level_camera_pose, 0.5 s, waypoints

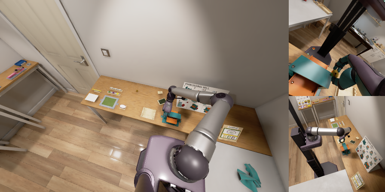R 216 862 381, 0 100 0, -32 0 -95, 20, tips 15 29 124, 23 64 125, 6 64 125, -10 43 56, -22 42 51. Base. Camera 1817, 0 83 55, 100 0 0
R554716345500600500468500405020t500500500i500500500m500500500r500500500l500500500 B500500500

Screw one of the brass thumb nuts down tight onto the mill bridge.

R554720345500600500468500405005t500512497i499495499m500493497r499500500l501499501
